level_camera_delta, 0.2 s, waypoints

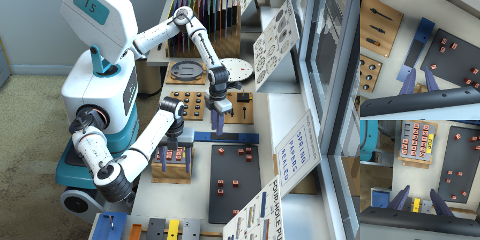R -61 1036 1037, 0 100 1, 99 0 -11, 70. L 99 1112 1324, -1 100 0, 46 1 -89, 28. Base. Camera 1958, -3 62 78, 100 5 0

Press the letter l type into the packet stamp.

R519486453499500500500 L510517456499486499500
